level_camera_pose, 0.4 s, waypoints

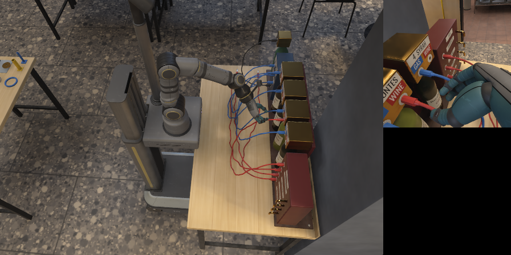R 278 1135 756, 75 66 9, -10 25 -96, 24, tips 13 21 105, 18 57 106, 3 58 105. Base. Camera 1476, -5 85 52, 100 5 0
R570784439575566509490525404024t500500500i500500500m500500500 B500500500

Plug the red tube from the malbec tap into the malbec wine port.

R554779441535591521491526404024t500500499m500500501
